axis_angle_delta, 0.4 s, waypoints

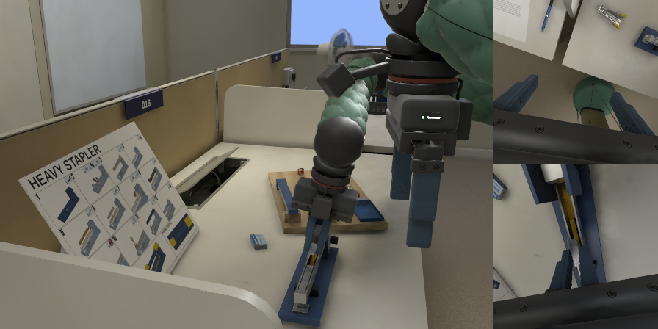R 687 20 84, 17 -3 -99, -98 13 -17, 12. L 589 372 310, 0 0 -100, 0 -100 0, 110. Camera 678 847 500, 16 -94 -30, -99 -16 0

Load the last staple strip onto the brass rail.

right position: -0.1 -0.2 0.0; gripper: 0.8
left position: 0.0 0.0 0.0; rotation: 0.63 -0.76 -0.12 0.1
